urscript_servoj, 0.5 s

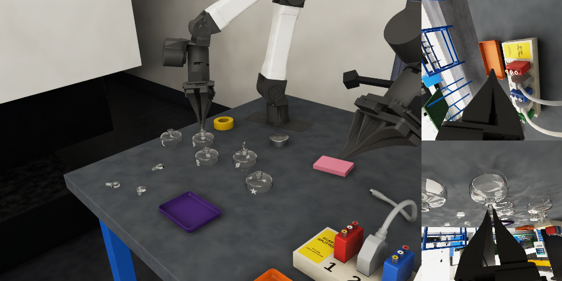R joints -37 -13 133 49 54 -71, 288 -392 881, 49 36 -80, -60 80 -1, 5. L joints 23 6 99 31 87 74, 465 77 998, 62 -31 -72, -53 52 -68, 0. Camera 1016 305 1306, -66 -61 -43, -64 76 -9
servoj([-0.6531, -0.2346, 2.3135, 0.8540, 0.9496, -1.2317]) # right
rq_move(237) # right
servoj([0.3940, 0.1068, 1.7319, 0.5365, 1.5208, 1.2929]) # left
rq_move(255) # left

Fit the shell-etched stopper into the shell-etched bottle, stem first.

servoj([-0.6464, -0.2694, 2.3437, 0.8049, 0.9671, -1.1328]) # right
rq_move(242) # right
